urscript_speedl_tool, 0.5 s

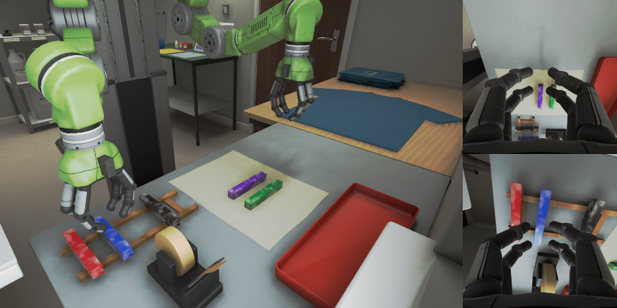R -228 342 388, 1 100 0, 53 -1 85, 29, tips 18 -23 146, 18 23 147, -18 23 147, -18 -22 146. L 163 257 716, 0 100 0, 72 0 -70, 23, tips 18 20 147, 18 -19 146, -18 -19 146, -18 19 146. Base. Camera 425, 1 48 88, 100 -1 0

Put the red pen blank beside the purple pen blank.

speedl(in_tool([0.038, -0.095, -0.005, 0.00, 0.01, 0.40]), a=5) # right
rq_move(195) # right
set_thumb([0.000, 0.000, 0.000]) # right
set_index([0.000, 0.000, 0.000]) # right
set_middle([0.000, 0.000, 0.000]) # right
set_ring([0.000, 0.000, 0.000]) # right
speedl(in_tool([-0.001, 0.000, 0.000, 0.00, 0.00, 0.00]), a=5) # left
rq_move(207) # left
set_thumb([0.000, 0.000, 0.000]) # left
set_index([0.000, 0.000, 0.000]) # left
set_middle([0.000, 0.000, 0.000]) # left
set_ring([0.000, 0.000, 0.000]) # left
set_base([0.000, 0.000, 0.000])
